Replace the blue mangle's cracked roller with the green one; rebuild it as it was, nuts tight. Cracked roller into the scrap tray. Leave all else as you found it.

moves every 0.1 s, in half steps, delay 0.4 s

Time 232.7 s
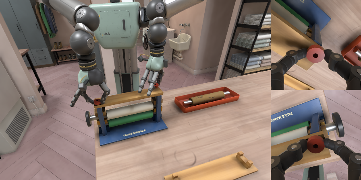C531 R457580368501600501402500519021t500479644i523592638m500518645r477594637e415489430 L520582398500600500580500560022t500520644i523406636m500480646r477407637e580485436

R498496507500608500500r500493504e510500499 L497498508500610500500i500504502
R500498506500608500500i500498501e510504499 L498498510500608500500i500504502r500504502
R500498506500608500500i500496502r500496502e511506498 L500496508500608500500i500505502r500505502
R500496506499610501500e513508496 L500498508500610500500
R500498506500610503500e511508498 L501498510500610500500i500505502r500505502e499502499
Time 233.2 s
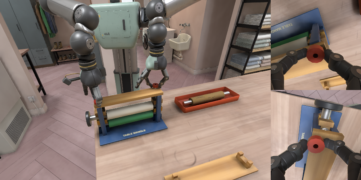C531 R457580369501600500467500595021t500479644i523585642m500518646r477583643e413491429 L520582397500600500592500461021t500520644i523414641m500481646r477416642e579482436

R500498506500610500500i500497501r500499500e513506499 L503498509500610500500e500504497
R500496503500610500500e511502500 L504498507500610500500e504512496
R500496503500610500500i500497501r500499500e513504499 L504498507500610500500e503512494
R500498503499608501500e511506498 L504498507500608500500e497500497
R500498503499610501500e510506499 L504498504499608499500
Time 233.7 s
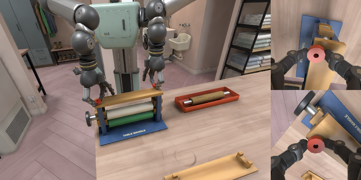C531 R457580369500600500564500577021t500479644i523581644m500518646r477579645e414491429 L520582398500600500515500401021t500521645i523420644m500482646r477421644e578481437

R500498503500612500500e513506499 L504498504499610499500e499508496
R499498501500608500500e511508498 L504498504500608500500
R499498501501608501500e510508499 L503498503500608500500
R497498503499608501500e509506497 L503498503500608500500
R497498503499610501500e508502500 L503498503500610500500e499506496
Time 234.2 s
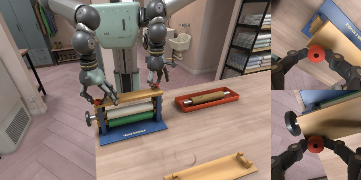C531 R457580369500600500599500483021t500479644i523578645m500518646r477578645e415491429 L520582398500600499422499438021t500521645i523421644m500482646r477422645e579482437

R497498503500612500500e510502499 L501498501499610499500
R497498503500610500500 L501498501499610499500e497504494
R497498503500610500500e503520494 L500498503500610500500i500501501m500522490
R496498504501602501500 L499498501500602500500
R496498504501564501500 L500498503499564501500
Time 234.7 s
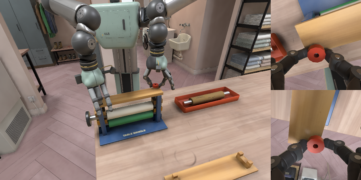C531 R457580368499600500536500407021t500479644i523578645m500518646r477578645e416492429 L520582398499600500406499535021t500521645i523421644m500482646r477422645e579482437

R496498504500522500500 L500498503500522500500
hold
hold
R496496504500492500500t500512496m500483494 L498498504500492500500t500486495m500517493
R496496504500484500500t500504499m500494498 L498496504500484500500t500495498m500506498
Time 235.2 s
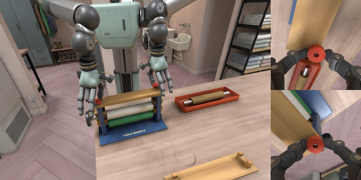C531 R457580368500600501467501406021t500479644i523578645m500518646r477578645e415495428 L521582398499600500451499587021t500521645i523422645m500482646r477422645e579481437

R496496504500476500500t500499500m500501500 L500496503500476500500t500501500m500500501
R497496506500464500500 L500498503500464500500m500499500
R498498504500434500500 L498498504500434500500t500501500e500504497
R500498503499406499500t500499500m500500499 L498498504500406500500
R500498503499392499500t500497500m500502500e511474509 L497498503500392500500t500503500m500498500
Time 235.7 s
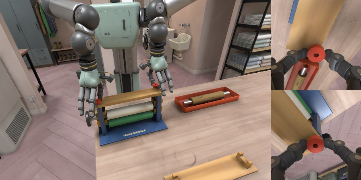C531 R457580368500600501477501403024t500478645i523578645m500519646r477578645e415495428 L521582398500600501442499582024t500522645i523422645m500481646r477422645e579481437

R498498504499390499500t500496500m500504500 L497498503501390499500t500505500i500492496m500495500r500492496
R498498504500390500500t500496499m500504500 L497498503501390499500t500505500i500486492m500493500r500486493
R498500504501390499500t500498499i500506497r500506497 L497498503501390499500t500504499i500481488m500495500r500486492e500510494
R498498504501392499500t500499500i500513493m500502500r500515492e506496503 L498498504500392500500t500501499i500487491m500498500r500487491
R497498506499390499500i500514492r500517490 L498498504500390500500i500489492r500489492
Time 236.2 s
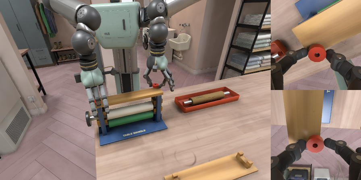C531 R457580368499600500557500418030t500474645i523578645m500522646r477578645e416489430 L521582398499600500401499512030t500526645i523420645m500478646r477420644e580484436

R498498504499390499500i500513491m500501501r500516490e503500500 L498498504501392499500t500499500i500493495r500491493
R498498504500390500500i500512492r500511492e504506499 L497498503501390499500
R496500504501392499500r500507494e503508497 L496498501499390499500r500498498
R497498503501392499500i500506495r500504496e503504500 L497500503501392499500i500498498r500498498
R497498503499392499500e503500500 L497498503501394499500e492490497
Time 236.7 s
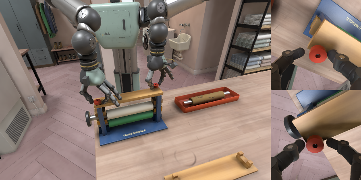C531 R457580369499600499600501508035t500472645i523592637m500525646r477595636e417485431 L521582398500600500440500420037t500529644i523399631m500474646r477399631e581487436

R498498504499392499500i500502498e503502500 L497498503500392500500r500497497e490484498
R497498506499392499500e506504497 L498498504500390500500
R497498506500390500500e504506499 L497498503500390500500
R497498503500392500500e507506499 L499498501501392499500
R497500503500392500500e506508497 L499498501501390499500e492494497
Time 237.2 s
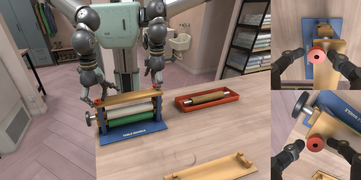C531 R457580369500600499544500590036t500472645i523601630m500526647r477602629e416484431 L520582398500600500537500407037t500528645i523399631m500474646r477400631e581487435

R497500503499390499500e506506497 L497498503500390500500e493490498
R497498503500390497500e506506497 L497496503500390500500
R497496503501390499500e509510497 L497498503500390500500
R497498503500392500500e510506499 L499498501500392500500
R499500501499390499500e508502500 L500500503501390499500e494494497
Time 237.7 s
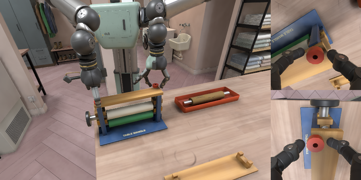C531 R457580369500600500455500589036t500472645i523602629m500526647r477602629e417485431 L520582398500600500597500475037t500528645i523399631m500474646r477400631e581487435

R497498503499390499500t500501500m500498500e507506499 L500498503501390499500t500499500i500498498m500501500r500498498e493488498
R497498503499392499500t500505500m500494500e509506497 L499498501500392500500t500496500m500504500
R497498503499394499500t500508500m500491500 L497498503500394500500t500492500m500508500
R500498503500412500500t500510500m500495500 L500498503500412500500t500490500m500510500
R498498504500440500500t500499500 L500498503500440500500t500496499i500498498m500507498r500498498
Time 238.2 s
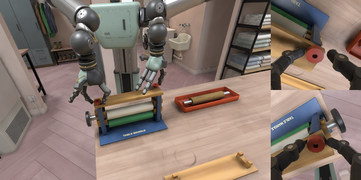C531 R457580369500600501400500495035t500472645i523602629m500525647r477602629e417485431 L521582398500600501563499578036t500528645i523399631m500474646r477400631e580487435

R498498504500510500500t500507497i500498502m500487495r500498502 L498498504500510500500t500490496i500501501m500517493r500501500e492494497
R496500504500576500500t500515494i500495504m500473488r500496503 L496500504500576500500t500482492i500504503m500529486r500503502e489486497
R496500504500604500500t500522490i500494505m500464481r500494505 L496498504499604499500t500481491i500506505m500531484r500505504
R497498506500608500500t500521491i500494505m500466483r500494505 L496496504499608499500t500479491i500507505m500532484r500504503
R497496508500612500500t500522491i500494505r500494505 L497496506499612501500i500507505r500503502e492490500
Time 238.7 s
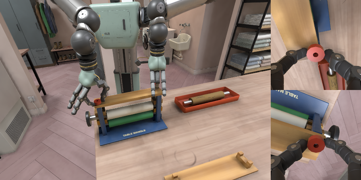C531 R457580368500600501418500442026t500477645i523602629m500521647r477602629e419483432 L521582398500600500511500599024t500521644i523400632m500480646r477402633e581489435

R497496508501612501500i500493505r500493505 L497496506501612501500i500506504
R498496507501608501500i500493505r500493504 L497496508500608500500i500506504r500501500
R498498507499610501500i500493504r500493504e502522493 L497496508499610501500e492488500
R498498507499608501500i500493504r500493504e506508497 L497496508499610501500i500504502e490484501
R498496507500608500500i500493504r500494504e511500500 L498496510499610499500e490486498
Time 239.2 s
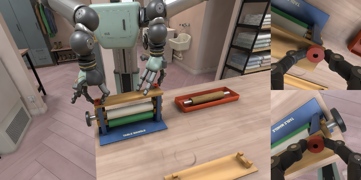C531 R457580368501600501408500539022t500478644i523593637m500518646r477593636e414490429 L520582397500600500590500543022t500520644i523410639m500481645r477412641e580486435

R500496506500610500500i500493504r500494503e513502499 L498496510500610500500i500502501e490490498
R500498506499612501500i500494503r500494503e511506498 L500496508500612500500i500504502e492490500
R500498506499610501500r500494503e511506498 L501498510500612500500
R500496506500610500500e513506499 L501498510500610500500e500508494
R501498504500610500500i500498501e513506499 L503498509500610500500i500503501m500531485
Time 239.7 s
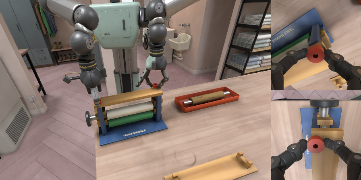C531 R457580369501600500487500599022t500479644i523583643m500519646r477583642e413491429 L520582398500600500583500444021t500520644i523415642m500481645r477416643e579482436

R500498503500608500500e511508498 L503498509500608500500
R500496503500608500500e511508498 L503498509500608500500
R500498503500612500500e513506499 L504498507500612500500i500502501e502510496
R500498503500608503500e513504499 L504498507500608500500e503516494
R500496503500610503500e513502499 L504498504500610500500e497502497
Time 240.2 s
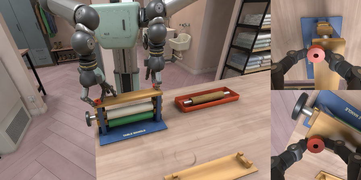C531 R457580369500600499578500562022t500479644i523578645m500519646r477578645e414491429 L520582398500600499494499400021t500521644i523421644m500482645r477416643e579481437

R499498501500610500500e510504499 L504498504499610499500
R497498503500610500500e507506499 L503498503499608499500e499508496
R497498503499610501500e510504499 L503498503500608500500
R497498503500610503500e510506499 L503498503500610500500
R497498503500608500500e506508497 L503498503499610499500
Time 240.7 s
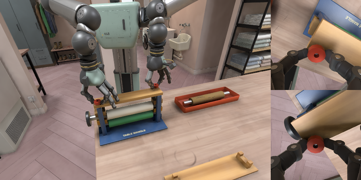C531 R457580369499600500593501463022t500478644i523578645m500519646r477577645e415492429 L520582398499600499411499455021t500522644i523422645m500482645r477416643e579481437

R496498501500610500500e504508499 L500498503499610499500
R494498503500610500500 L500498503500608500500e500510494
R496498504500604503500 L500498503500604500500
R496498504501564501500 L500498503500566500500
R496498504500522500500 L498498504500522500500
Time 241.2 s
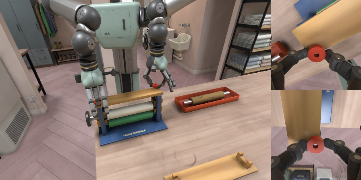C531 R457580368500600500517500401022t500478644i523578645m500518646r477577645e416492429 L520582398500600500415500553021t500521644i523422645m500482645r477416643e578480437

Rt500519492m500470485 L498498504
Rt500521491m500468484
R496498504500498500500t500517494m500474489 Lt500483494m500523490r500496498
R496496504500492500500t500506498m500491497 L498498504500494500500t500494498m500508497r500499499
R496496504500486500500t500499500m500500501 L498498504500486500500t500501500m500500501r500501500
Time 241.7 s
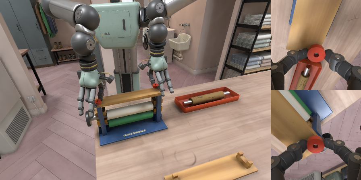C531 R457580368500600501467500406022t500478644i523578645m500518646r477577645e415495428 L521582398500600500451500587021t500521644i523422645m500482645r477416643e579481437

R496496504500476500500m500501500 L498496504500476500500m500499500r500501501
R497496506500464500500 L500496503500464500500t500501500
R500498506499434499500t500500499m500501499 L500498503501434501500m500500499
R501498504500406497500t500497500m500503500e512478508 L497498503501406501500t500503500i500495498m500497500r500498499
R500498503501394499500t500496500m500504499 L498498504501394499500t500505500m500495500r500497498
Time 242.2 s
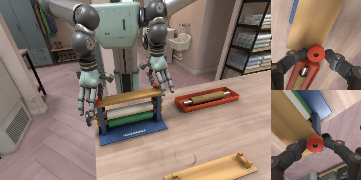C531 R457580368499600501477500403026t500476645i523578645m500520647r477577645e415495428 L521582398500600500442500582025t500523644i523422645m500480646r477416643e579482437

R498498504500390500500m500503500 L498498504501390499500
R498498504499392499500i500506497m500503500r500506497 L497498503500392500500i500499499m500498500e500510494
R498498504499390499500i500514492r500515492 L497498503500390500500t500501500i500492495m500499500r500493495
R498498504499390499500i500519488r500517490e510494502 L497498503501390499500i500488492r500488492
R497498506500390500500m500501500r500515490e506502500 L498498504501390499500i500487491m500499500r500490493
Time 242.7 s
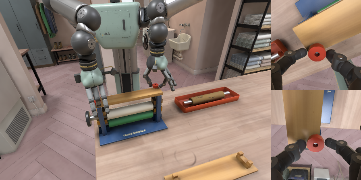C531 R457580368499600500557501418032t500474644i523578645m500524646r477577645e417489430 L521582398499600500401499512033t500527645i523418644m500476646r477414642e581486436

R498498504501390499500i500511492r500511491e504506499 L497498503499390499500i500488492r500487490
R497498503501392499500i500507494r500508494e504504499 L497498503500390500500i500492494
R498498504499392499500i500505496r500505496e501502499 L498498504501390499500i500494495m500499501e493494495
R498498504499390499500r500503498e503502500 L497498503501390499500r500496496e489486497
R496498504500392500500e504506499 L496498504500392500500i500496496
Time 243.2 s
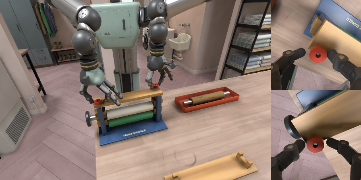C531 R457580369499600500600501508035t500473644i523597633m500526646r477597634e417485431 L521582398500600499439499420035t500528645i523404634m500475646r477406636e582488436

R496498504500390500500 L497498503500390500500i500496496r500498498
R498498504499390499500e504502499 L499498501501390499500r500496496
R498500504500390497500e503508497 L499498501501390499500r500496496e493496495
R496500504501392499500e504508496 L497498503500392500500e489488500
R496498504500392500500e506508497 L497498503500392500500
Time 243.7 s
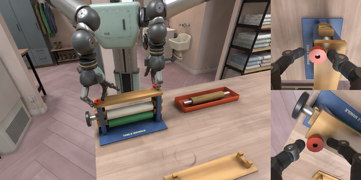C531 R457580369500600499545501590035t500473644i523602629m500526646r477603629e417484432 L520582398500600499537499407037t500528644i523402633m500474647r477401632e581488435

R496498504499390499500e506506497 L497498503500390500500i500496496
R497498503499390499500e506506497 L499498501500390500500
R499498501499390499500e509508497 L500498503501390499500e492492497
R499500501500392500500e509508497 L499498496499390499500e490486498
R499502499500392500500e509508497 L502498485499390499500m500502499
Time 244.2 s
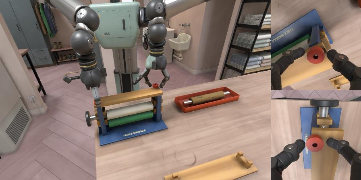C531 R457580369501600500445500584035t500473644i523602629m500526646r477603629e416485431 L520582398500600500599500485037t500528644i523402633m500474647r477401633e581488435

R500502494500392500500t500501500m500499500e507504499 L505500482499388499500t500499500i500495495m500503499
R500502497500392500500t500504500m500495500e507500502 L502502496500390500500t500496501m500505500
R498498504499394499500t500507500m500492500 L500500506499394499500t500492501m500507501r500496496
R498496510500412497500t500510500m500490500 L500500511499412499500t500490500m500509501
R497498508500434500500t500506498i500498501m500489496r500499501 L498500510500434500500t500492498i500496497m500511497r500497497e500506497
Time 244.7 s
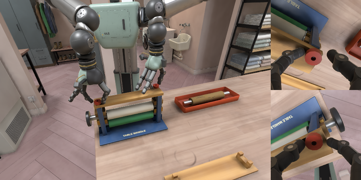C531 R457580369500600501400500495035t500473644i523602629m500526646r477603629e417485431 L520582398500600501563499578035t500528644i523403634m500475646r477401633e580488435

R497498503500464500500t500516493i500494505m500474487r500496503 L501502507501464499500t500484492i500499499m500528487r500499500
Rt500527486i500494505m500459474r500494505 L503504506501488499500t500475486i500502502m500543474r500502502
Rt500529485i500494505m500458472r500494505 L501502507t500473484i500506505m500546470r500505504
Rt500531484i500494505m500457472r500494505 Lt500471485i500506505m500546471r500506505
R498496504500504500500i500493505r500494505 L501500507501506499500i500506505r500506505
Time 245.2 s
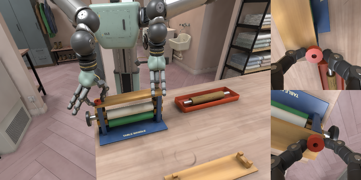C531 R457580369500600501427500432023t500478644i523601631m500519646r477602630e419482433 L520581397499600499498501600023t500519645i523401632m500478647r477402633e582490435

R498496504500522500500i500493504r500493505 L501500507501524499500i500505504r500505503
R498496504499544501500i500493504 L500500508501546499500
R498496504499564501500i500493504 L500500508500564500500
R498496504500576500500i500493504r500497502 L500500508500578500500e493490498
R497496503500580500500i500493504r500497502 L500500508501584499500
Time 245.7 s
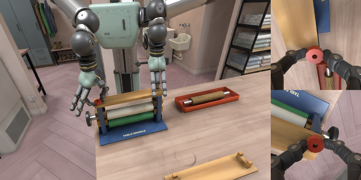C531 R457581369500600501426501433020t500479644i523591638m500517645r477593637e420482433 L520582397500600500499500600020t500518643i523408638m500480646r477408638e582490435

R496496504500580500500 L498500507501584499500
R496496504500582500500 L498498507501584499500
R497496506499580501500 L497498508500584500500e492490500
R497496506499582501500 L497500508500586500500e492488500
R497496506500582500500 L497498508501586499500e492490497
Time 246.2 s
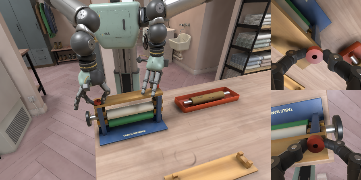C531 R457581369500600501400500492020t500480644i523581644m500518645r477587641e417486431 L520582398500600500559500580020t500518643i523412641m500480646r477415643e581488435

R496496504500582500500 L497498508501586499500e490492495
R497496506500580500500e509508497 L495498510500584500500e492492497
R497496506500582500500e511500500 L495498510500586500500e492492497
R497496506500582500500e511500500 L495498510500586500500e492492497
R497494506500580500500 L494498511500584500500e490490498
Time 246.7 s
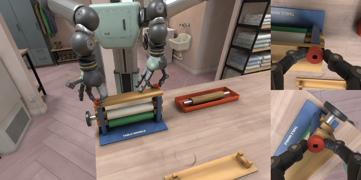C531 R457581369501600500428500570020t500480643i523579645m500518645r477586642e413492429 L521582397500600500600500509020t500518643i523412641m500481646r477415643e580486436

R497496506499582501500e513504499 L494500511500586500500
R497496506500582500500 L494498511500586500500
R497494506500582500500e513502499 L494498511500586500500t500470484i500499500m500543472r500496497
R497496506501582501500e515498502 L495500510500586500500
R497496506500580503500e517502501 L495498513500586500500
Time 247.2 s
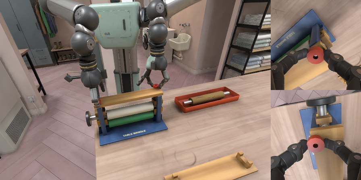C531 R457581369501600500490500599020t500480643i523579645m500518645r477586642e413492429 L521582397500600499582500443020t500520644i523412641m500482646r477415643e580483436

R497494506500580500500e511506498 L495498513501584501500t500469484i500502501m500543473e500510494
R497494506500580500500e509506497 L495498513503584500500e502516493
R497496506500582500500e511502500 L495498513500586500500i500504502m500542473e499506496
R497494506499582501500 L495500513500586500500e493494498
R497494506499580501500e514504501 L495498513501584499500i500503502e492494497
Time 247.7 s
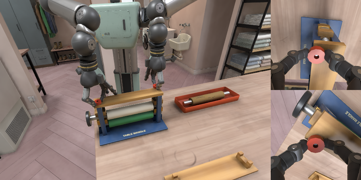C531 R457581369500600500568500573020t500480643i523579645m500518645r477586642e414492429 L521582397500600499511499401020t500521644i523412640m500483645r477416643e579482437

R497496506500582500500 L495498513503584500500i500504502
R497496506500582500500e514506498 L495498513501586501500e503514494
R497494506499582501500e514500501 L497498514500588500500i500501500
R497496506499582501500e516502499 L497498514500586500500i500501500
R497496506500582500500e516504499 L497498514501584499500i500502501
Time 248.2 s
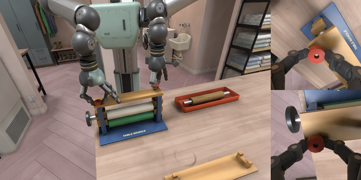C531 R457581368500600500600500505020t500480643i523579645m500518645r477586642e414492429 L521582397500600499439499421020t500521644i523417643m500483646r477416643e579481437

R497494506500582500500e517506498 L497498514501584499500
R497494506499582501500e513506499 L497498514501586501500e500508494
R497494506499580501500e511508498 L497498514501586501500e505518493
R497494506500582500500e511508498 L498500513500586500500t500468483i500501500
R497494506500584500500e513506499 L498500513500586500500
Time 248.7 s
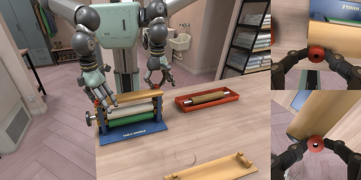C531 R457581368499600500574501433020t500480643i523579645m500518645r477586642e415492429 L521582397500600499401500487020t500521644i523420645m500483646r477416643e579481437

R497496506500466500500e508506500 L498496504500466500500
L500496506
hold
hold
hold
